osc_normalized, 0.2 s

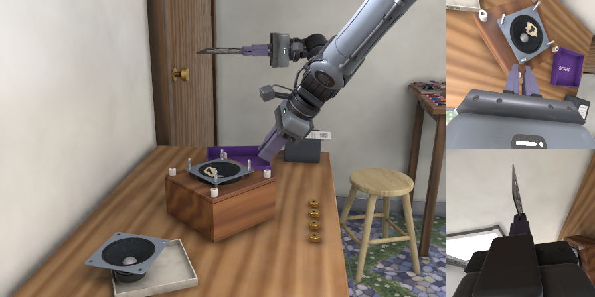R 505 -99 345, 95 32 0, 0 0 -100, 1. L 379 275 172, 56 -12 -82, 23 -93 29, 12. Base. Camera 219 1211 508, 25 -91 -33, -97 -26 -2

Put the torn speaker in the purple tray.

[0.000, 0.000, 0.000, 0.000, 0.000, 0.000, 0.99, 0.006, 0.012, 0.004, -0.209, -0.141, 0.214, 0.74, 0.000, 0.000, 0.000]
